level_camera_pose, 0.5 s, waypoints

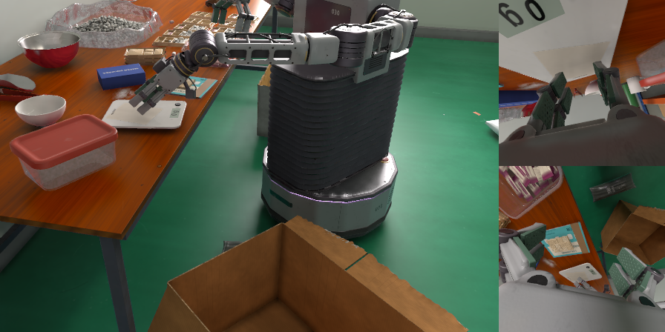R -58 443 1505, -23 95 -19, 64 0 -77, 112. L -286 554 1193, -75 65 4, -4 0 -100, 50. Camera 1359, 1 54 84, 100 -1 0
R485611626477595481564500423112 L428638548425565504496500400050

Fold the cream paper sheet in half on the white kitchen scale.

R485610626 L429641548424565504496501400050
